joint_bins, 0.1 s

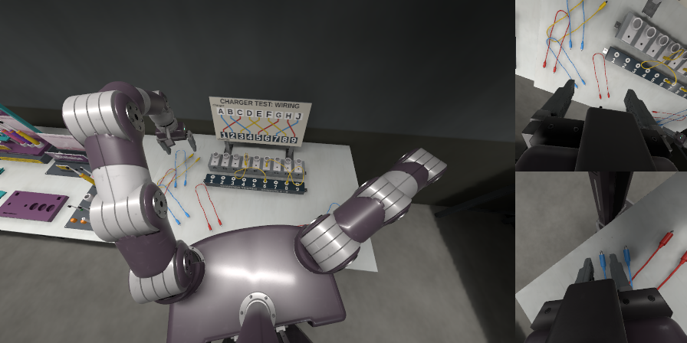R joints 65 75 3 122 -50 15 -151, 84 -346 52, -39 35 -85, 66 75 0, 32. L joints 5 35 7 85 0 53 -5, 519 230 335, 0 0 -100, 0 -100 0, 94. Torso joints 844. Base. Camera 10 -12 906, 52 -8 -85, -15 -99 0

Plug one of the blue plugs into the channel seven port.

129 132 130 123 123 127 132 87 128 128 128 128 128 128 128 255 128 128 128 128
